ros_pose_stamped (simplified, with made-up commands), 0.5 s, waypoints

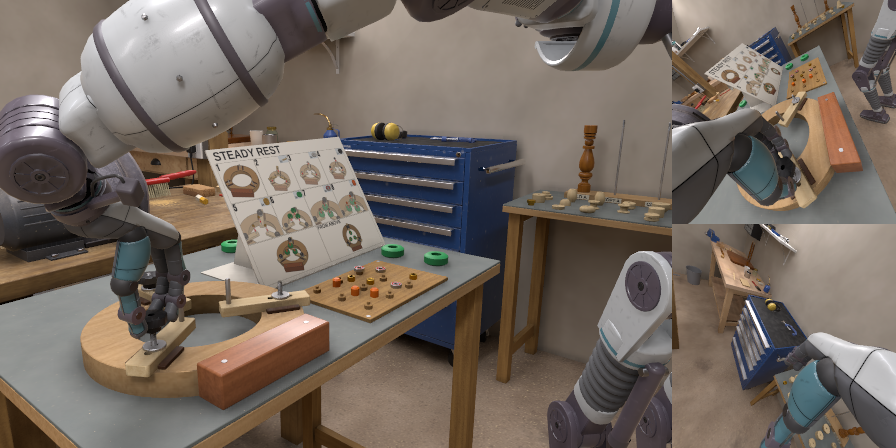R 599 53 573, 0 0 -100, 100 0 0, 119, tips 21 -14 152, 30 130 154, 6 130 155. L -250 868 99, 0 0 -100, -94 33 0, 30, tips 22 -31 153, 34 -82 154, 9 -82 154. Base. Camera -887 663 373, 97 -5 -24, -5 -100 0
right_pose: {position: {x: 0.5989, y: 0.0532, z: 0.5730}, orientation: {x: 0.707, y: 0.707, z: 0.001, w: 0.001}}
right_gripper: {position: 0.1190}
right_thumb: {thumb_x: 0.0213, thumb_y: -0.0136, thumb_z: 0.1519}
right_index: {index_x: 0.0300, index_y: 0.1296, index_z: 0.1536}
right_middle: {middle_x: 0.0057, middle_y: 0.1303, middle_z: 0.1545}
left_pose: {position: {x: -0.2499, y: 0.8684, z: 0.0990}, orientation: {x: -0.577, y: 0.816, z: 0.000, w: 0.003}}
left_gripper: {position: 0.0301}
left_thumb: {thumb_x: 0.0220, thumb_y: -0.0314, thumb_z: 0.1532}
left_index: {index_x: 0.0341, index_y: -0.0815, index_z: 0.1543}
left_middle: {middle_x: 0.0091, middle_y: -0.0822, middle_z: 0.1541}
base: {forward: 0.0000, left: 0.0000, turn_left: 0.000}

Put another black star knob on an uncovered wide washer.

right_pose: {position: {x: 0.5989, y: 0.0534, z: 0.5730}, orientation: {x: 0.707, y: 0.707, z: 0.001, w: 0.001}}
left_pose: {position: {x: -0.2499, y: 0.8681, z: 0.0884}, orientation: {x: -0.578, y: 0.816, z: 0.001, w: 0.003}}
left_gripper: {position: 0.0153}
left_thumb: {thumb_x: 0.0243, thumb_y: -0.0545, thumb_z: 0.1471}
left_index: {index_x: 0.0318, index_y: -0.0716, index_z: 0.1511}
left_middle: {middle_x: 0.0086, middle_y: -0.0704, middle_z: 0.1494}
